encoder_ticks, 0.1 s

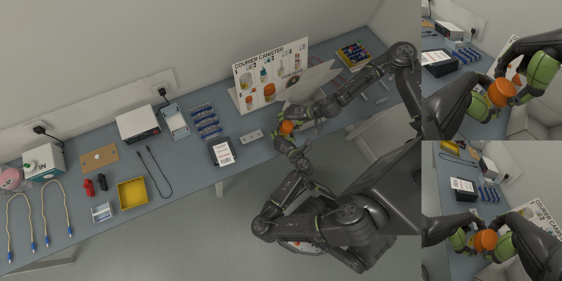R joints 104 23 -108 115 59 -58 76, 443 20 200, 0 1 -100, 87 49 0, 50, tips 16 13 125, 24 77 125, 6 79 126, -10 43 56, -22 42 51. L joints 30 38 -66 131 -12 -69 135, 437 29 147, 43 -73 -52, -85 -52 3, 48, tips 14 -16 124, 24 -78 126, 6 -79 125, -10 -43 56, -22 -42 51. Torso joints 453. Base. Camera 264 553 1183, 32 -20 -93, -62 -79 -4
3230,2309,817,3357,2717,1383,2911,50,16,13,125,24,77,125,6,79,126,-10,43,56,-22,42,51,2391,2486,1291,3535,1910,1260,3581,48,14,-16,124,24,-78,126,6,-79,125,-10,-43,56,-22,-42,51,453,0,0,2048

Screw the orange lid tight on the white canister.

3216,2214,842,3343,2701,1138,3217,35,15,34,122,22,67,124,6,68,123,-10,42,56,-22,42,51,2389,2488,1292,3538,1906,1259,3583,33,17,-56,111,22,-57,122,6,-58,118,-10,-43,56,-22,-42,51,453,0,0,2048
